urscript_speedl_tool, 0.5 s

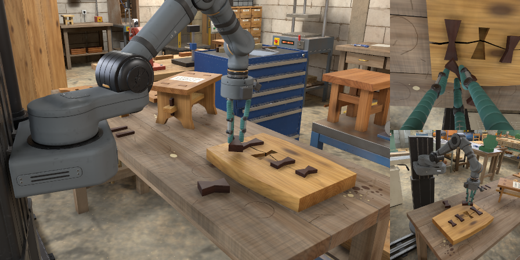R 128 438 1109, -2 100 -2, 98 1 -17, 30. Base. Camera 534, 0 35 94, 100 0 0

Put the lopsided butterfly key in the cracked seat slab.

speedl(in_tool([0.027, 0.154, 0.006, 0.02, 0.01, 1.31]), a=5)
rq_move(215)
set_base([0.000, 0.000, 0.000])
